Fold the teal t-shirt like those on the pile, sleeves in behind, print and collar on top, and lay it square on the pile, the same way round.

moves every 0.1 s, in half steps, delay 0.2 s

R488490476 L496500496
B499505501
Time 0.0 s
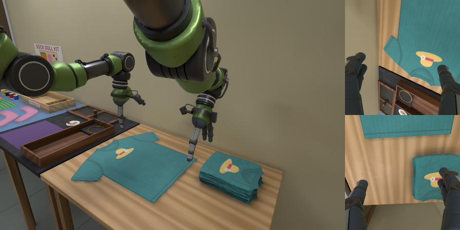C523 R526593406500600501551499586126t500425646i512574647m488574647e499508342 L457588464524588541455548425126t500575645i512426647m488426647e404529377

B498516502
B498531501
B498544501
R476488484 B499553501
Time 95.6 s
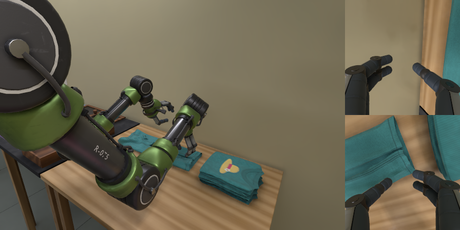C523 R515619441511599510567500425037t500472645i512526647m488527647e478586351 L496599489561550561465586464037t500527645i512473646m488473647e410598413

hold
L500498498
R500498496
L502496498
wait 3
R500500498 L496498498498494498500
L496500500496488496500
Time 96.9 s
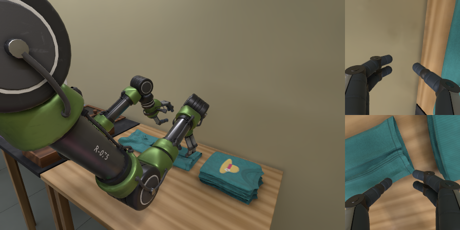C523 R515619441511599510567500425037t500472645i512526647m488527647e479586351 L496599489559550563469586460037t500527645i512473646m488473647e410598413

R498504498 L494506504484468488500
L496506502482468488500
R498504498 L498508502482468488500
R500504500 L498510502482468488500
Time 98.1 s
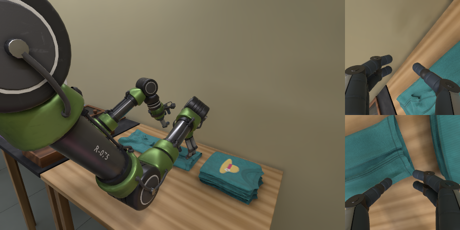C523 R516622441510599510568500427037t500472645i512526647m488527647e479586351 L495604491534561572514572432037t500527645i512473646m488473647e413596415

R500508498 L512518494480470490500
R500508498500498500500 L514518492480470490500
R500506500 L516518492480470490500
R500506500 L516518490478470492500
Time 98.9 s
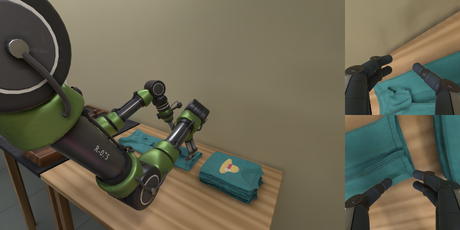C523 R516624442510599509569500428037t500472645i512526647m488527647e479586351 L500611490517575564545552428037t500527645i512473646m488473647e418594418

R500506498500498500500 L526518484476472492500
R500508498 L526518482476472492500
R500506498 L528516480476470492500
R500506498500498500500 L530516478476472494500
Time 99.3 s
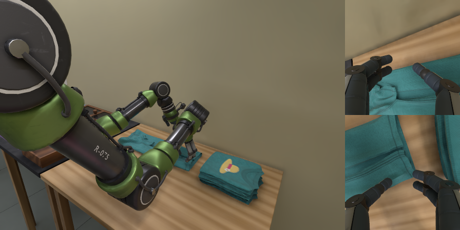C523 R516626442510599509570500428037t500472645i512526647m488527647e479586350 L504615487510582556558541430037t500527645i512473646m488473647e421593420

R500506498 L530516476476472494500
R500508498 L532514476474472494500
R500508500 L534514474474472494500
R498506500500498500500 L536514474474472494500
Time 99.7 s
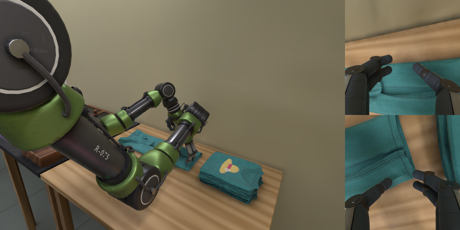C523 R516627442510599509571500429037t500472645i512526647m488527647e479586351 L508618484505589546570530435037t500527645i512473646m488473647e425591422

R498506500 L538512472474472494500
R498506498 L538510472474472494500
R500506498 L540508470474472494500
R500506498500498500500 L540508468474472496500
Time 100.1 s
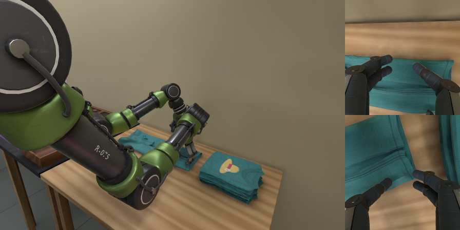C523 R516628442510599509571500430037t500472645i512526647m488527647e479586351 L514621479501594533581519444037t500527645i512473646m488473647e429588424

R500506498 L542506466472472496500
R500506500 L542504466472472496500
R500506498 L542502466474474496500
R500506500500498500500 L538500468476476496500
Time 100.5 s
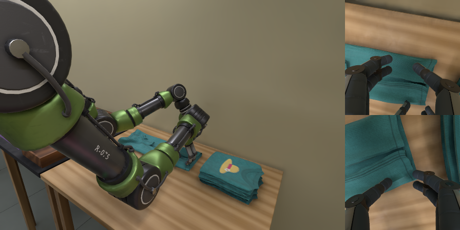C523 R516630442509599509572500430037t500472645i512526647m488527647e479586351 L521622474499598518589509456037t500527645i512473646m488473647e434585426

R498504498 L534498472478478496500
R498504498 L528498476482482496500
R498504498 L518504482488488498500
L510512490
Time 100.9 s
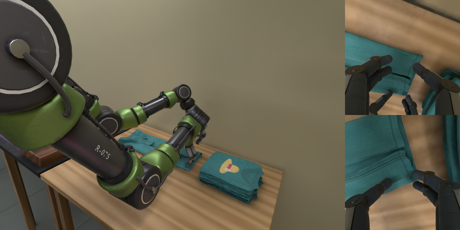C523 R516631442509599509572500431037t500472645i512526647m488527647e479586351 L527623469499600504594502467037t500527645i512473646m488473647e438582427

R500504500 L504522494
L502530496
R500502498502498500500 L502536494
R500502498 L502538494
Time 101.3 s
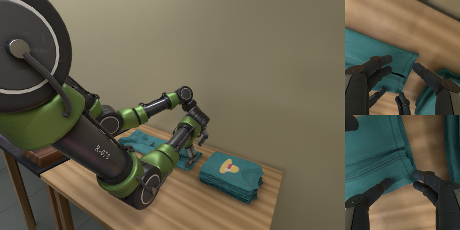C523 R516632442509599509572500431037t500472645i512526647m488527647e479586351 L529625467500600500596501471037t500527645i512473646m488473647e439581427

L502532496
R498502498 L502526496
R498500498
L500508498
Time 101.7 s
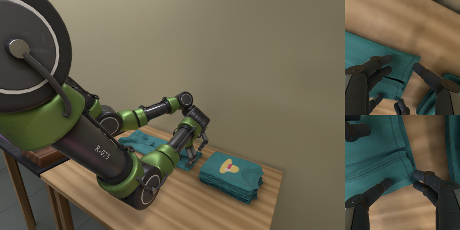C523 R516632442509599510573500432037t500472645i512526647m488527647e479586351 L530631467500600500596501471037t500527645i512473646m488473647e439582427

hold
hold
L498498498
hold
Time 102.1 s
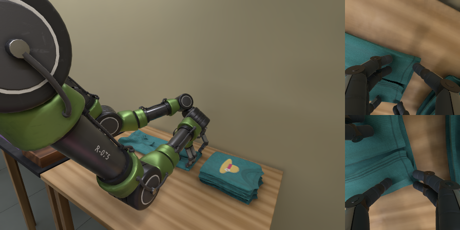C523 R516632442509599510573500432037t500472645i512526647m488527647e479586351 L530633467500600501596500471037t500527645i512473646m488473647e439582427

R500502500 L498500498
R500508502 L498508498
R500514504 L498514498
R498518504 L498518500
R498516504 L498518500
R500512502 L498514500
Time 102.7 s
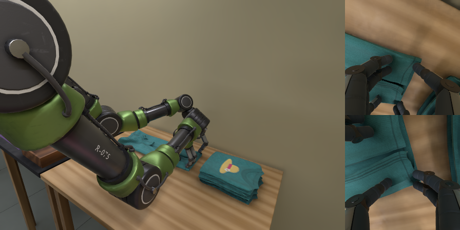C523 R516634443509599510573500432037t500472645i512526647m488527647e479585351 L530634467500600501596500471037t500527645i512473646m488473647e439582427

R500508500 L498510498
L498508498
L498508498
R500502498 L498508498
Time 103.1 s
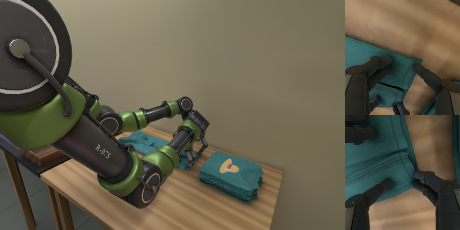C523 R516636443509599510573500432037t500472645i512526647m488527647e479585351 L530636467500600501596500471037t500527645i512473646m488473647e439582427

Rt500500501 L498506498
R500504500
hold
hold
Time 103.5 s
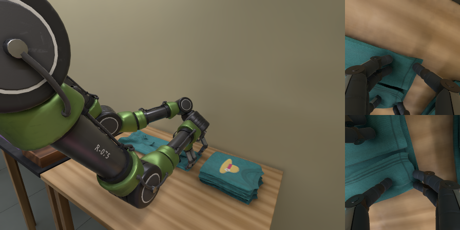C523 R516636443509599510573500432037t500473646i512526647m488526647e479585351 L530637467500600501596500471037t500527645i512474646m488474646e439582427

L498504498t500501501
R500504498
hold
Rt500499500
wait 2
Rt500505500i500495500m500494500 Lt500495500i500504500m500505500
R500504500
Ri500495500 Lt500494500i500504500
Rt500505500i500495500m500494500 Lt500494500i500504500m500505500
Rt500505500i500495500m500494500 L498506498t500494500i500504500m500505500
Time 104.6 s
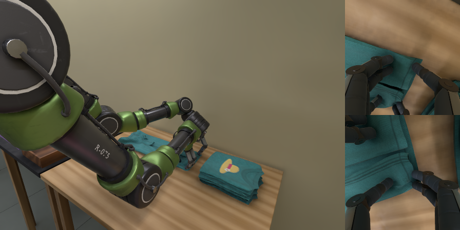C523 R516636443509599511573501432031t500475645i512524647m488523647e479585351 L529637467500600501596500471032t500525646i512476646m488476646e439582427

Rt500505500i500495500 Lt500494500i500504500
R500506496t500505500i500495500m500494500 Lt500494500i500504500m500505500
Rt500505500i500495500m500494500 L498504498t500495500i500504500m500505500
Rt500505500i500495500m500494500 Lt500495500i500504500
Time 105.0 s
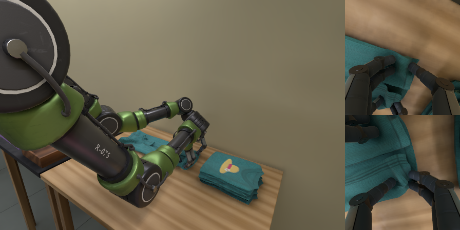C523 R516636444509599511573501432021t500479645i512519647m488517647e479585352 L530637467500600501596500471022t500519646i512480646m488480646e439582427

R500504496t500505500i500495500m500494500 Lt500495500i500504500m500505500
Rt500505500i500495500m500494500 L498506498t500495500i500504500m500505500
R500506496t500505500i500494500m500494500 Lt500494500i500504500m500505500
Rt500501500i500494500m500494500 Lt500494500i500505500m500505500
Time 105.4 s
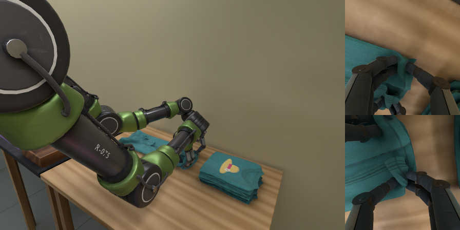C523 R516636444509599511573501432012t500483646i512514647m488512647e479585352 L529637467500600501596500471013t500513646i512483646m488484647e439582427

Ri500494500m500493500 L498504498t500494500i500505500m500505500
Ri500494499m500493499 Lt500499500i500505500m500506500
Ri500493499m500494499 L498506498t500500499i500506499m500506499
R498506498i500493499 Li500506499m500507499
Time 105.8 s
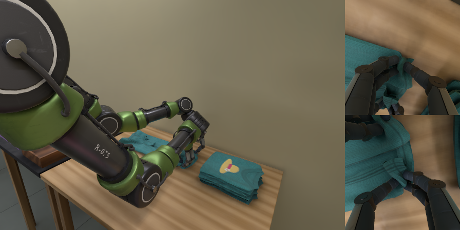C523 R516636444509599511573501432006t500485646i512509647m488506648e479585352 L529637467500600501596500471005t500509646i512486647m488487647e439582427

R498504498 Li500506499m500504499
Rt500510496i500493496m500491496 Li500506500m500501500
R498506498t500520491i500486492m500484492 L500504498i500506500
Rt500526486i500481488m500479488 Li500507499
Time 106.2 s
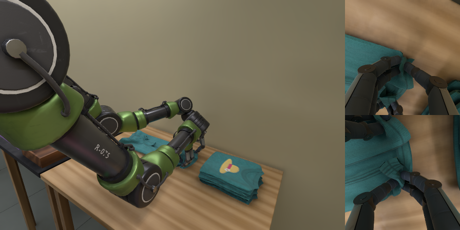C523 R516636444509599511573501432002t500484646i512504648m488503648e479585352 L529637467500600501596500471003t500510646i512490647m488490647e439582427

Lt500494498i500505498m500506498
Rt500523488i500482490 Lt500484493i500512494m500513495
Lt500476487i500518490m500520491
Lt500474485i500520489m500521490
Lt500475485m500520490
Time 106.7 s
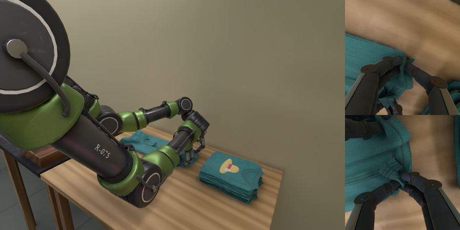C523 R516637444509599510573500432000t500488644i512503646m488501647e479585352 L529637467500600501596500471001t500510646i512492647m488492647e439582427

R498506498
hold
hold
R498504498 L498506498
hold
hold
hold
R500506498
hold
hold
R498504498
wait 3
R496498498 L498498498
R494490498 L496490498
R492482500498500500500 L492480500498502500500
R488472502 L490472502
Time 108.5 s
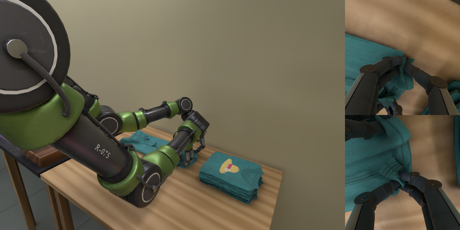C523 R516636444509599510573500432000t500488644i512503646m488501647e479585352 L529637467500600501596500471000t500509645i512492647m488492646e439582427

R486464504 L486462506
R482458506500500498500 L484460508
R478456508 L478456512
R472456512502498498500 L472456514500502500500
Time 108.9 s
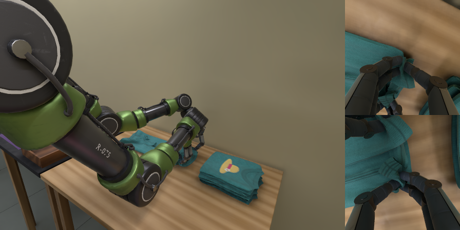C523 R514632444509599509573500432000t500488644i512503646m488500647e479585352 L528632468500600500595500470000t500509645i512492647m488492646e438582427

R466456516 L468456518500504500500
R460456518502496498500 L464456520
R456456521502496498500 L460456522500504500500
R456458521502496498500 L456458525
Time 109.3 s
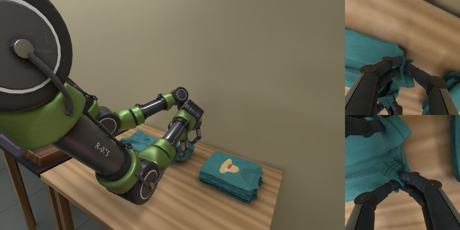C523 R510625447510599510573499432000t500488644i512503646m488500647e477585353 L524626470500600500595500469000t500509645i512492647m488492646e436583428

R456460523502496498500 L456458525500504500500
R456460523504498498500 L456460525
R456460523502498498500 L458460522
R458460522502498498500 L460460522500502500500
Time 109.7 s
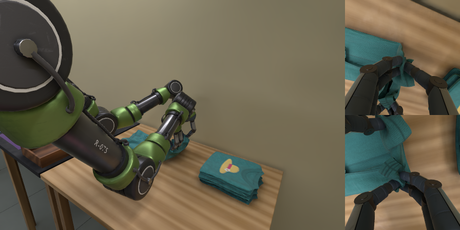C523 R503619450511599511575499434000t500488644i512503646m488500647e475584355 L517619475500600500594500467000t500509645i512492647m488492646e433584429

R458460522500498496500 L460460522500502498500
R458460522 L458460522498502498500
R456462523500500494500 L456460523498502496500
R456462523500500494500 L458460522498502494500
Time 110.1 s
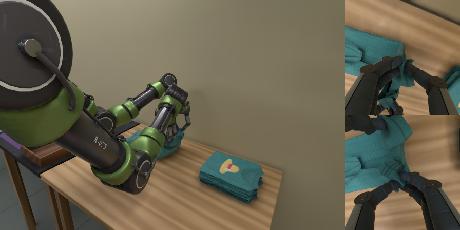C523 R496613454513598512576498435000t500488644i512503646m488500647e473583358 L511613479501600500594499466000t500509645i512492647m488492646e431585431

R454462523498500494500 L458462524498500494500
R456462523498500494500 L458462522498500494500
R458466520496500494500 L460464522498500494500
R462468520496500494500 L462468520498502494500
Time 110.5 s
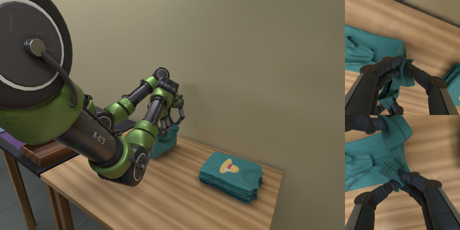C523 R489607458516598512576496435000t500488644i512503646m488501647e470581362 L504607483504600498594496466000t500509645i512492647m488492646e428585434

R466472516496500494500 L466472518498502494500
R470476514498502494500 L470476514498500494500
R474480510 L476480512
R480484508498502496500 L480484508498500496500
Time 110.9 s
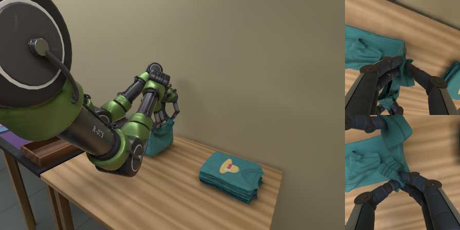C523 R484602462519598509575491435000t500488644i512503646m488501647e467578366 L498602486508600497593492465000t500509645i512492647m488492646e425585436

R486490504
hold
hold
hold
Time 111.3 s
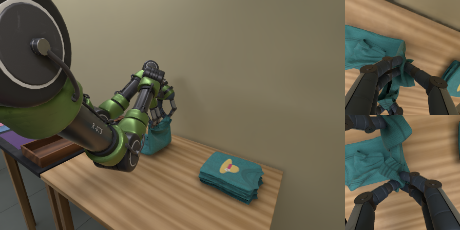C523 R481600464521597508574489434000t500488644i512503646m488501647e465576369 L495600488510599496593490465000t500509645i512492647m488492646e424585437

hold
R494500500 L494500500
R488502504 L488502504500500498500
R482506508 L482506508
R478508510 L478508510500500496500
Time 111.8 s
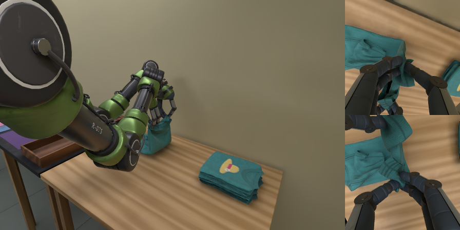C523 R480600464521597508574489434000t500488644i512503646m488501647e465576369 L495600488510599496593489465000t500509645i512492647m488492646e424585437

R474512512 L474512512498500496500
R470514514 L470514514498500496500
R466516516 L466518518498498494500
R464518518 L462520520498498494500
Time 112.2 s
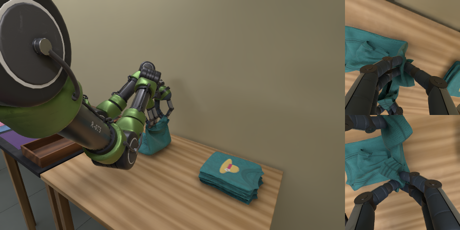C523 R477602466521597508574489434000t500488644i512503646m488501647e464575370 L491601490512599495593487465000t500509645i512492647m488492646e421586437

R460522522 L458522522498500494500
R458524522502500498500 L456524523498500494500
R456526525 L456526523498500492500
R456526523 L456528523498500492500
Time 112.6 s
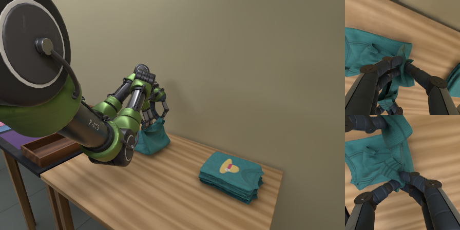C523 R471605470522597508574489434000t500488644i512503646m488501647e461574371 L486605494515599494593484466000t500509645i512492647m488492646e417588437

R456528523 L456528525498500492500
R458528522 L456528523498500492500
R458530522500500498500 L456530523
R460530522 L458530522498500492500
